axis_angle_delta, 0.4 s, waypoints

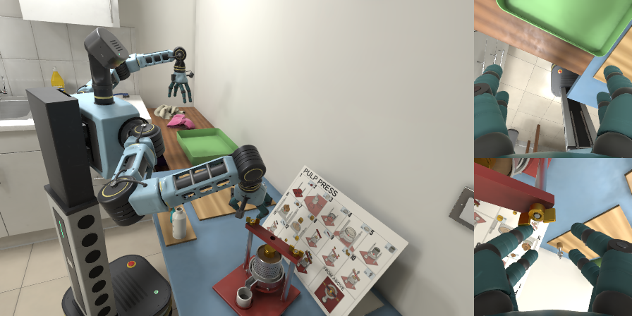R 185 -590 1027, 42 17 -89, -37 93 0, 42, tips 18 -30 131, 19 28 131, -19 28 131, -19 -27 131. L 536 199 1131, 0 0 -100, 0 -100 0, 112, tips 19 66 131, 19 -66 131, -19 -66 131, -19 66 131. Base. Camera -354 -947 1508, 70 56 -45, 66 -75 10

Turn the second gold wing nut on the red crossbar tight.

right position: -0.9 -0.9 -0.1; rotation: 0.91 0.40 0.09 0.1; gripper: 4.3; thumb: 0.1 0.0 0.0; index: 0.0 0.0 0.0; middle: 0.0 0.1 0.0; ring: 0.0 0.0 0.0
left position: 0.0 -0.1 0.0; rotation: -0.31 -0.95 0.06 0.1
base: 0.0 0.0 0.0
